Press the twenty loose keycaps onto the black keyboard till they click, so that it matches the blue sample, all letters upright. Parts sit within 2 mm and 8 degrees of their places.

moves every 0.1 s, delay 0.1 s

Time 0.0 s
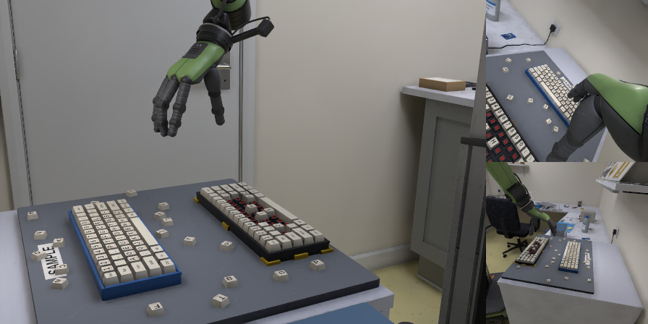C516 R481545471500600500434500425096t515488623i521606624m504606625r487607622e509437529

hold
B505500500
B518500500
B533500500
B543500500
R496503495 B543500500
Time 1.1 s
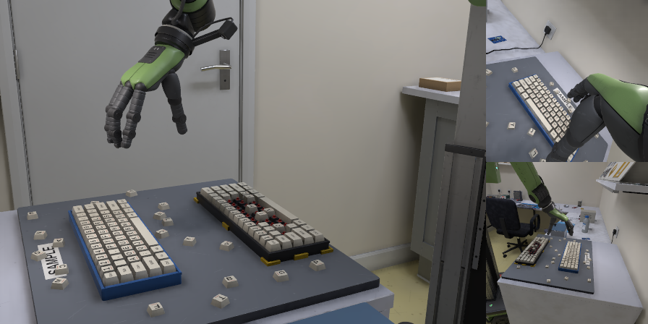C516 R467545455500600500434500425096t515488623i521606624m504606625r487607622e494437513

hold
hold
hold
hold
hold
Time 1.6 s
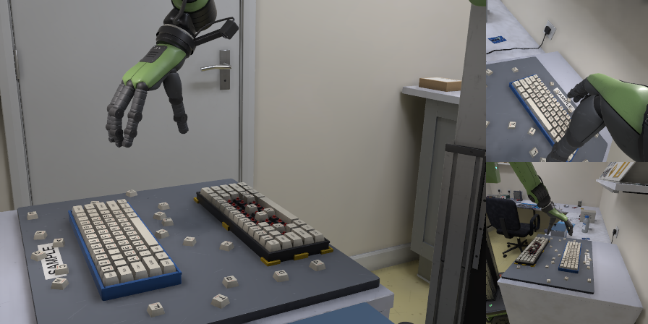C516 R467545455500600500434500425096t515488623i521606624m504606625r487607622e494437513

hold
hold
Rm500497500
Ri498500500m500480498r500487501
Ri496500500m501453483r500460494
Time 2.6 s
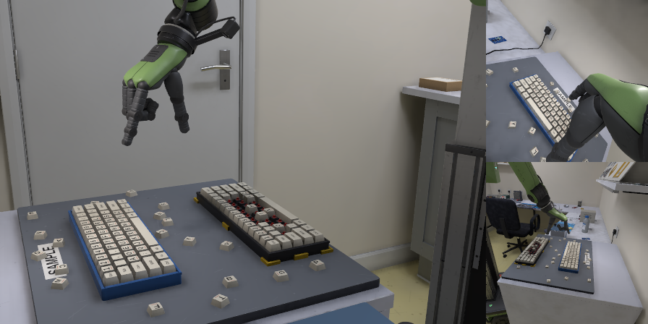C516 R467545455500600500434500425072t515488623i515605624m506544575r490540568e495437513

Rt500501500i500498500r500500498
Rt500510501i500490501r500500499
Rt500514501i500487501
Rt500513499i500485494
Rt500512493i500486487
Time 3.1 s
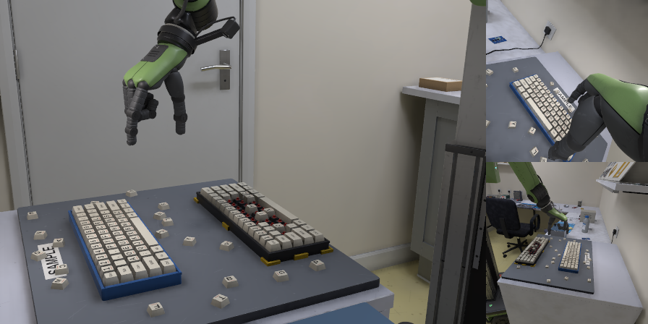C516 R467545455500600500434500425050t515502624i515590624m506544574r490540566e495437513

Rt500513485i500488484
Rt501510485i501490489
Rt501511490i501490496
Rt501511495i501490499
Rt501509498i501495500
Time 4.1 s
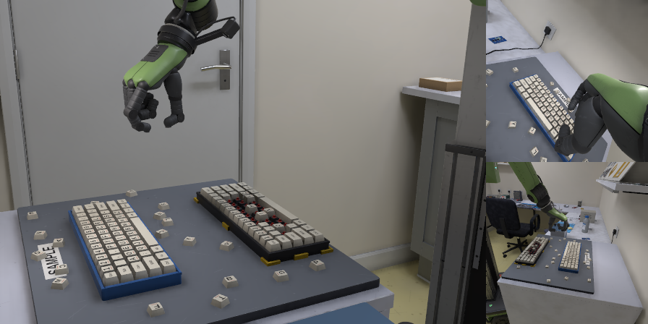C516 R467545455500600500434500425017t517524607i517568608m506544574r490540566e495437513

Rt500502500i500499500m501500500
Rr499500500
Rm500500501r500500501
Ri500501500
hold
Rt500501500
hold
R500497500e500497500
R500490500e500490500
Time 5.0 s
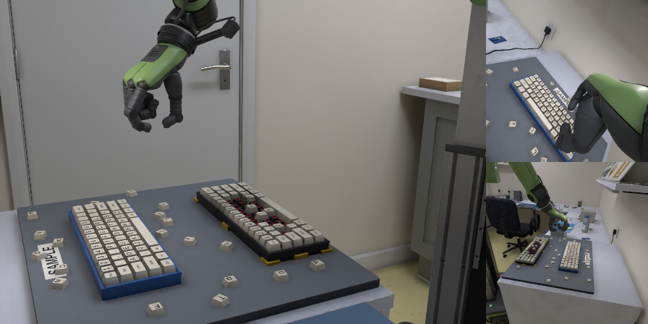C516 R467545455500600500434500425013t517527607i517567608m506543574r490540566e495436513

R500482500e500483501
R501475500e501479504
R501471500e502479507
R501472501e501478505
R501475501e500478502
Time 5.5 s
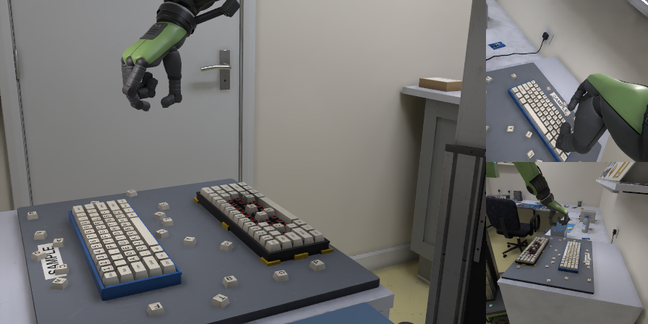C516 R467534454499600498434498425013t517527607i517567608m506543574r490540566e495425515

R500477501e500478499
R500482501e498477494
R501490501e499485494
hold
R500500499
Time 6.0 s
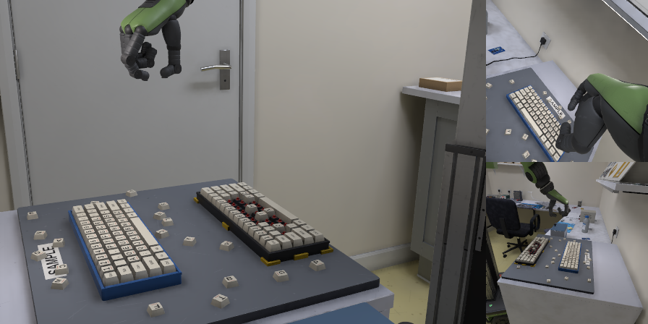C516 R467525455500600500434500425013t517527607i517567608m506543574r490540566e495417513

hold
hold
hold
B500500506
B500500521
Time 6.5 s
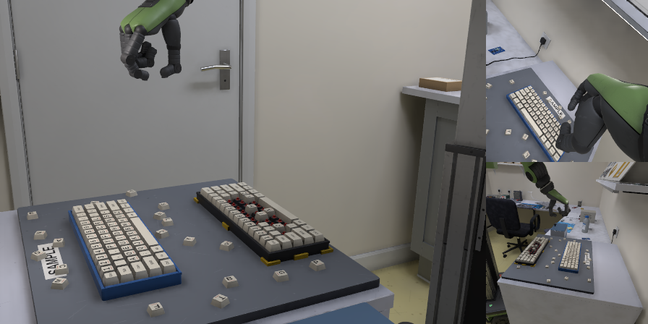C516 R467525455500600500434500425013t517527607i517567608m506543574r490540566e494417512

B500500539
B500500554
R501500497 B500500562
R501500497 B500500565
B500500561
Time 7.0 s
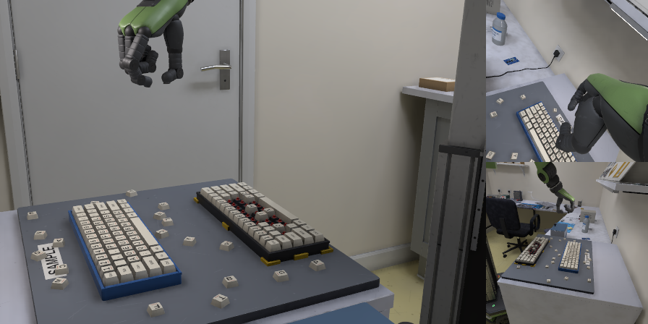C516 R473525428500600500448500414013t517527607i517567608m506543574r490540566e490416487

B500500550
B500500535
R500500502 B500500516
hold
R499500502
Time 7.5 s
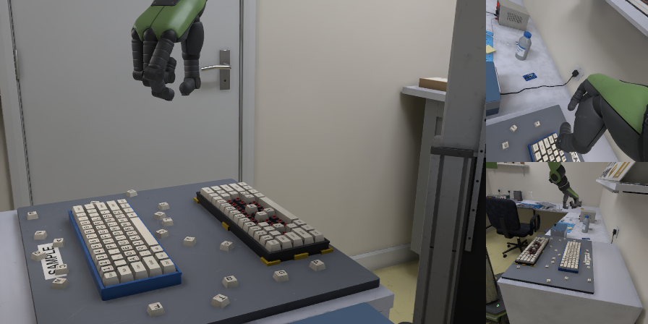C516 R481525409500600500460500408013t517527607i517567608m506543574r490540567e490416473

hold
hold
hold
R498504508499504500500
R496509518497509499500
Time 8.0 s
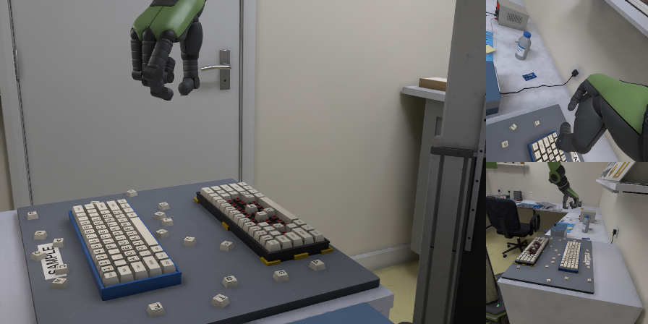C516 R481525410500600500460500409013t517527607i517567608m506543574r490540567e489418475

R494513527496513499500
R492516532495516499500
R492518533495518500500
R493519532495518500500
R493519532496519500500
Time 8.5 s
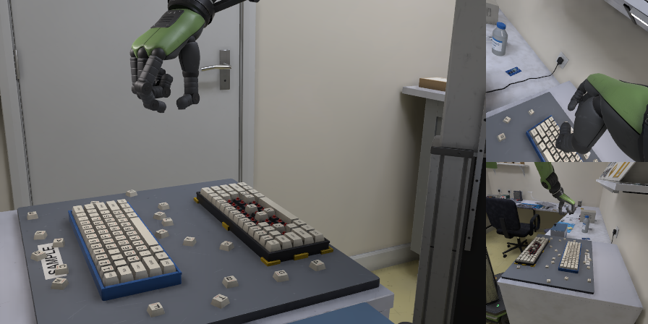C516 R477534425500600491436493423013t517527607i517567608m506543574r490540567e490433498

R494518532496519500500
R495519531497519500500
R494519529498519500500
R494520527498519501500
R495521525499519501500
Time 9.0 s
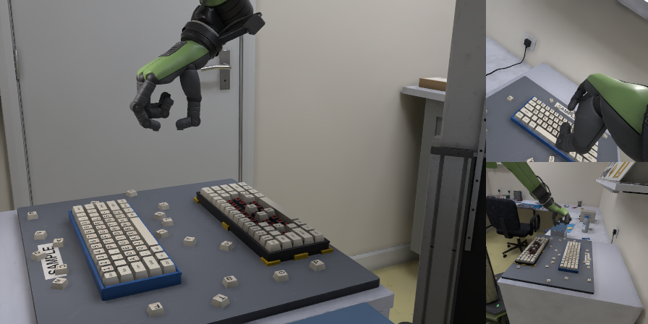C516 R473545443496599485412489454013t517527607i517567608m506543574r490540567e500454519

R496522525500519500500
R495522524500519500500
R495522522500520500500
R495521520501520500500
R495522520502519499500
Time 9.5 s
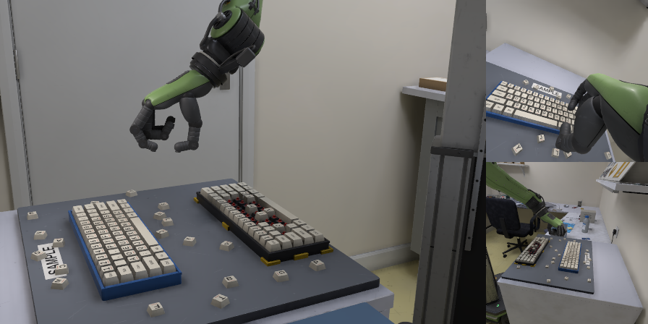C516 R470556454492599487402490485013t517527607i517567608m506543574r490540567e514473526

R496522519503519499500
R496522518503519499500
R496521518503519499500
R496520517504518499500
R497519516504517498500
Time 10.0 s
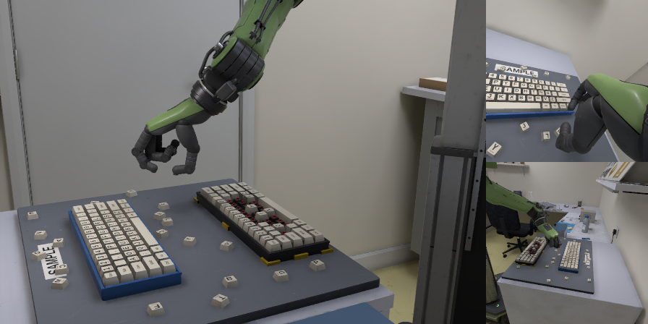C516 R468568465491600496402492520013t517527607i517567608m506543574r490540567e523489522

R498515513504514499500
R499511510503511499500
R500506505502506500500
R500502502501502500500
R500499500
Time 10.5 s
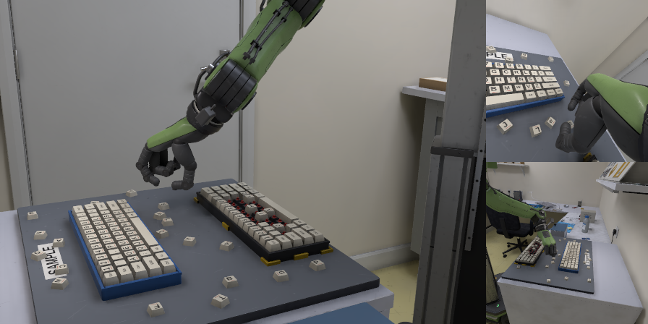C516 R467575470494600502408493539013t517527607i517567608m506543574r490540567e526494518

hold
R499501500
R497509499499500499500
R494518498499500498500
R493522497499500497500
R493522497499500497500
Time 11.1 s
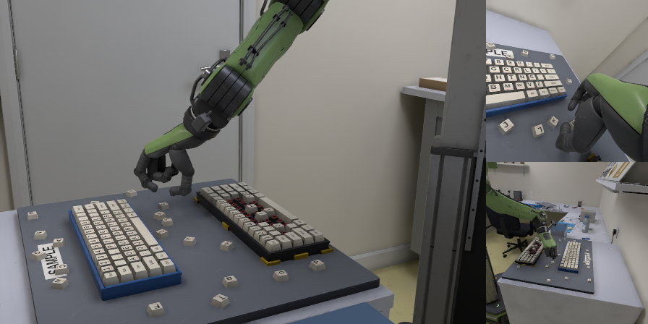C516 R466580470496600501408496539013t517527607i517567608m506543574r490540567e527498513

R496518498
R498513499499500498500
R500507500
hold
hold
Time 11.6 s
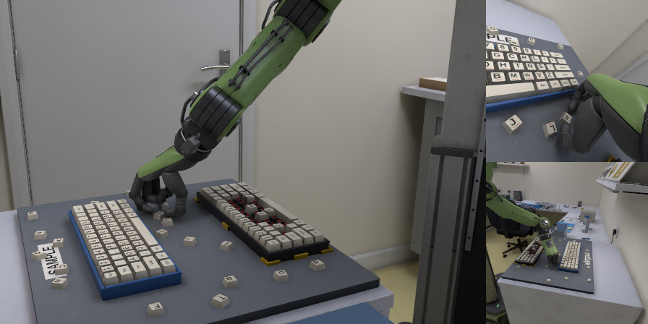C516 R464588469500600500408500539013t517527607i517567608m506543574r490540567e528501509

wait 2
Rt501505500i501495500
hold
Ri500495500
Ri500495500
Rt500501500i500495500
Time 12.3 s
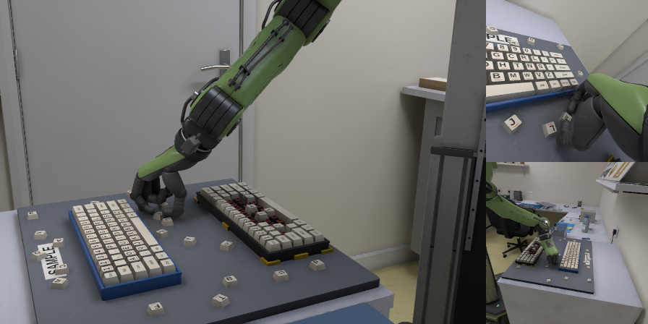C516 R464587469499600500408499539006t518532607i518562608m506543574r490540567e528501509

Rt500502500i501495500
Rt500503500i501495500
R500500500t500500499i500498499m500500499r500500499
Ri500498498m500500498r500500498
Rm500500497r500500497
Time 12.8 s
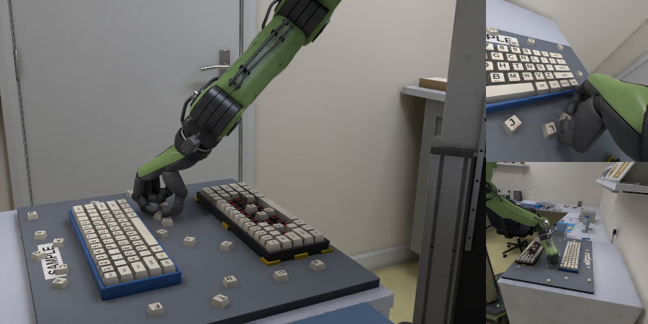C516 R464587469499600500408499539004t518532607i518558609m506543574r490540566e528501509

Ri500499499
Rm500500498r500500498
hold
R500499500t500502499m500500499
R500498500501499500500t500503499i500497499m500500498r500501499
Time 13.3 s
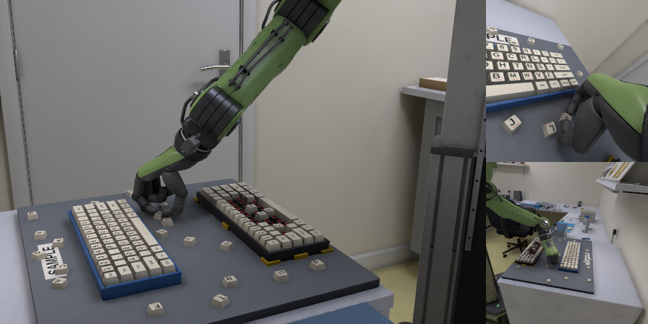C516 R464587469499600500408499539004t518532606i518558608m506543570r490540563e528501509

R500496500r500501498
R500494500501499501500
R500494500501499501500
R500494500501498501500
R500495500
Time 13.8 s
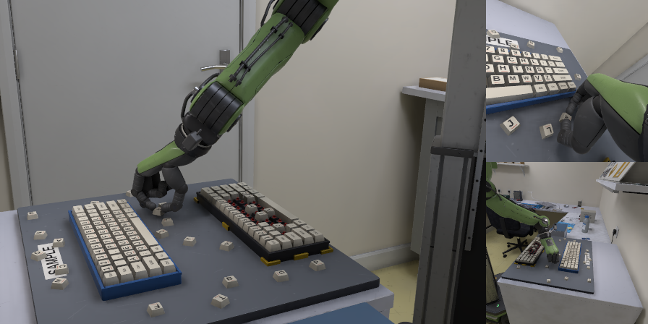C516 R464585469498600502407498536003t518533607i518558609m506543569r490541561e528500511

R500497500
hold
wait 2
R501497500501499500500
R501493500
R503489500502499501500
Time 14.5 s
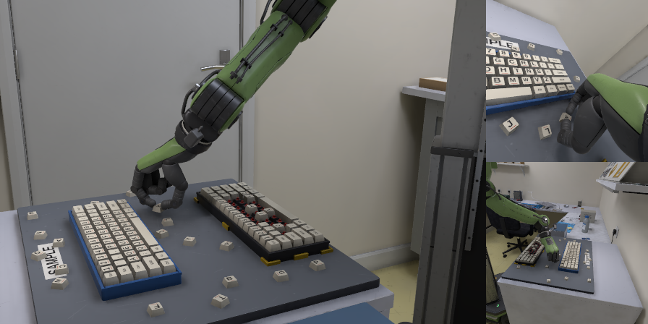C516 R464583469498600503406497535003t518533607i518558609m506543569r490541561e527498512

R506487501502501501500
R512490501500505501500
R518494502499509500500
R523496503499512500500
R524498503499513500500
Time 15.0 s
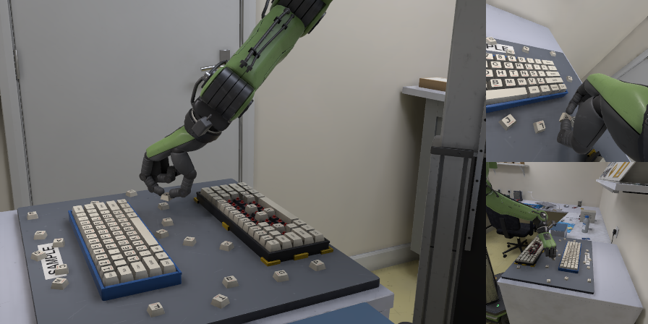C516 R471578470497600504411496546003t518533607i518558609m506543569r490541561e528497515

R525499503499513500500
R527499503499513500500
R529500504499514499500
R530501505499515499500
R533502505499516499500
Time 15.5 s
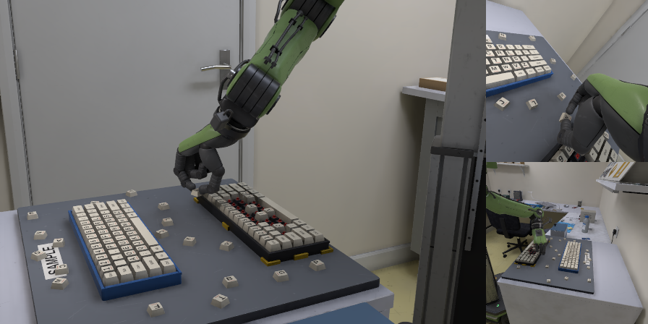C516 R484577472498600502424497565003t518533607i518558609m506543569r490541561e535500517

R534502504499516499500
R534503504499516499500
R533504504500516499500
R529504504500513499500
R522503502500509499500
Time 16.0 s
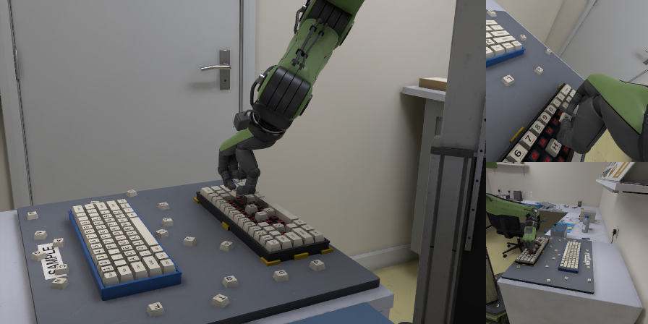C516 R502578475500600500446500584003t518533607i518558609m506543569r490541561e544505517

R512501501501505499500
hold
hold
R500501500500500500500
hold
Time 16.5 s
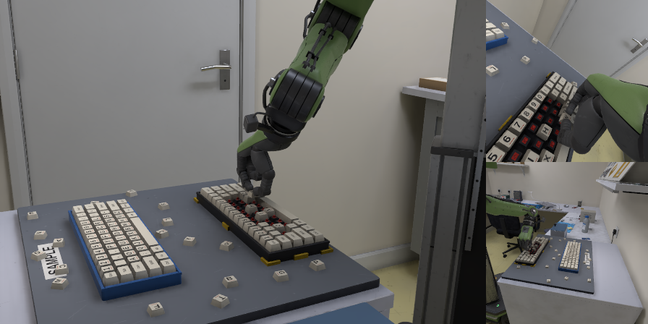C516 R506579476501600501452500588003t518533607i518558609m506543569r490541561e546506517

R501504501
R501506501500500499500
R500506500
R499505500499500500500
hold
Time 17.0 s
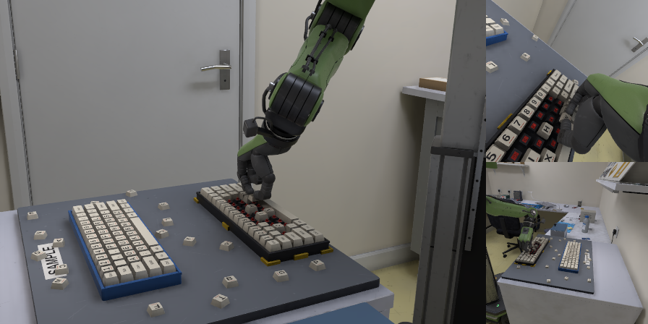C516 R507581476502600501452500588003t518533607i518558609m506543569r490541561e546506516

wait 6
R501500500
hold
hold
hold
hold
R500501500
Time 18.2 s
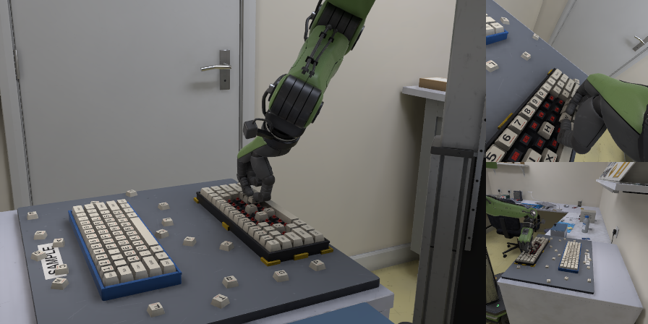C516 R507582476501600500452501588003t518532607i518558608m506543569r490541561e546506516

hold
R500501500
hold
hold
Rt500501499i500498499
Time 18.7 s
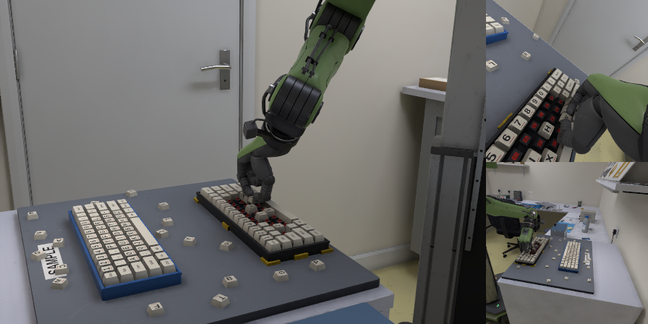C516 R507582476501600500452501588003t518532607i518558608m506543569r490541561e546506516

Rt500500499i500499500
Rt500498500i500502500
Rt500497500i500503500
Rt500496500i499505500
R500500500t500494500i499509500m500500501r500500501
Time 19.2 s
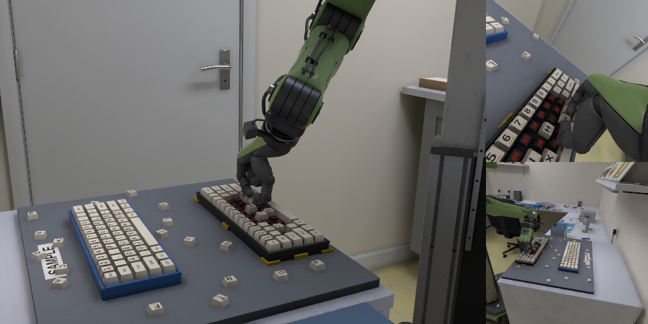C516 R507582476501600500452501588009t518528607i518561607m506543569r490541561e546506516

Rt500497500i499509500m500500502r500499503
Rt499499500i499507500m500500504r500499504
Ri499504500m500500504
Rr500500502
hold
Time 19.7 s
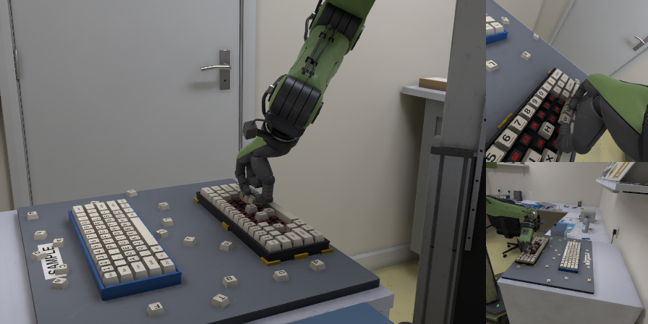C516 R507582476501600500452501588016t517526607i517570607m506543574r490540566e546506516

Ri500500501m500500501r500500501
Ri500499501
hold
Ri500498501
R502499498498498500500
R505495495494494501500i500498500
R508494492490492502500i500498500
R509496489488492501500
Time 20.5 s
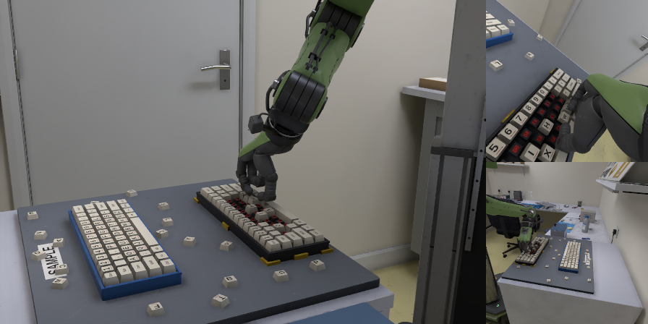C516 R509580473500599490445509583014t517526607i517567608m506543574r490540566e547504521

R508499490490494501500
R504501494495497500500
R502503498i500500499
R501504499
R500505500500501500500
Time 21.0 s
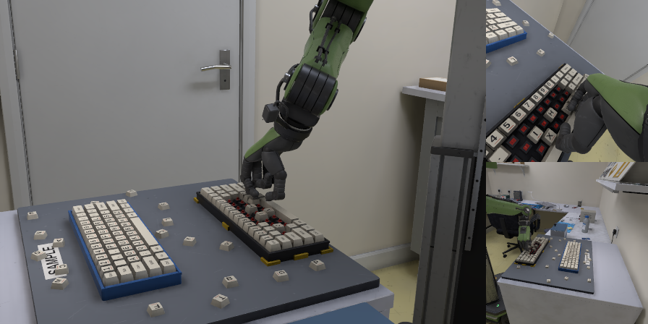C516 R510581471501599483441515580014t517526607i517567608m506543574r490540566e549503524

R500506500500502499500
R501507499
R501509499501501499500
R501509499i499502504
R501508499500501499500
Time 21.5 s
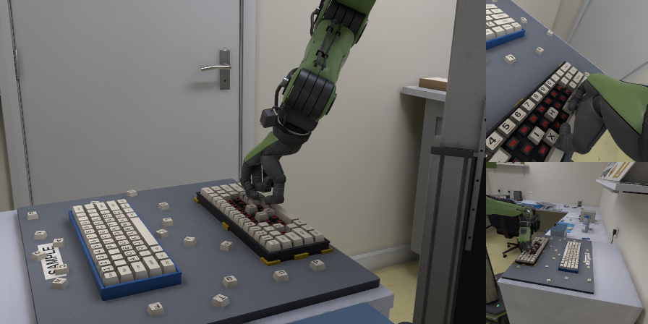C516 R510582471501599484443514581013t517526607i518566605m506543574r490540566e549504522

Ri499503505
hold
Ri499504506
R502508499i498505506
R503508501i498506506
hold
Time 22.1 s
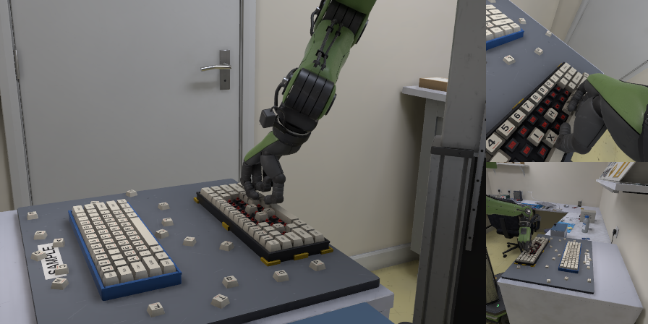C516 R510582471501599484444513582012t517526607i518564606m506543574r490540566e549504522

Ri498507506
R502508499i498508506
R501508496
R500509495i498509507
hold
R500505498499499499500i498509506
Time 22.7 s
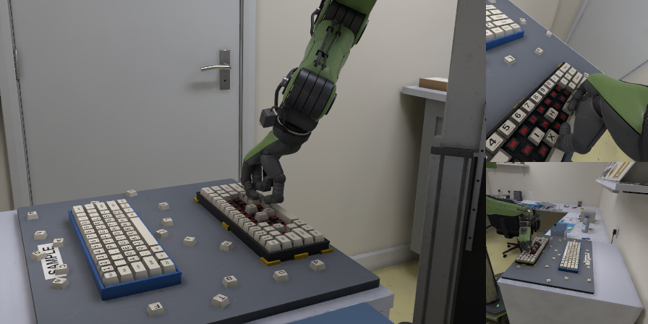C516 R510581471501599485444513582013t517526607i517566607m506543574r490540566e548504521

R501499500498497500500i498509506
R500494504498496501500
R498490509498496502500i499506502
R498491508498496503500i500500499
R500495504i501494496
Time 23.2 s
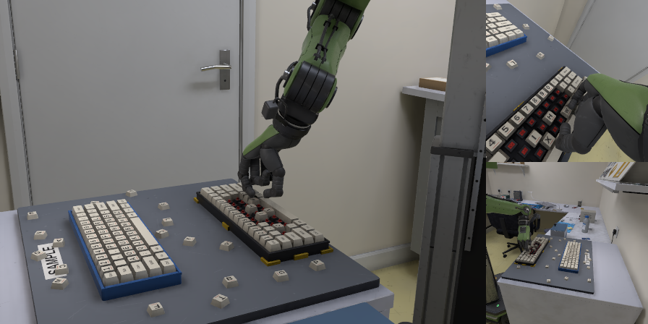C516 R509578473499598482439514578018t517526607i516574613m506543574r490540566e546499527

Ri501494496
Ri501496497
R499500499
Ri500499499
R499500501
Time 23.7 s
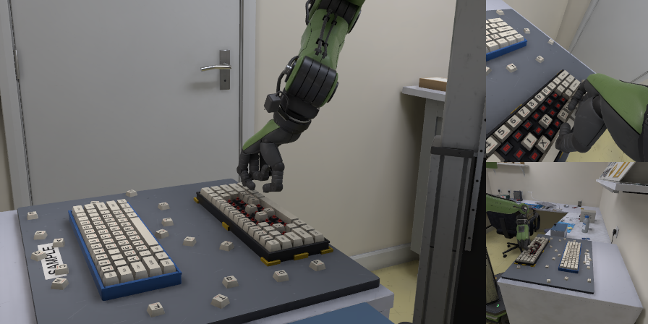C516 R509577473499598481438514577014t517526607i517568608m506543574r490540566e546499528

R490499502500501502500
R479498503501501505500
R467496505502502507500
R459496507502502508500
R455498509502503509500
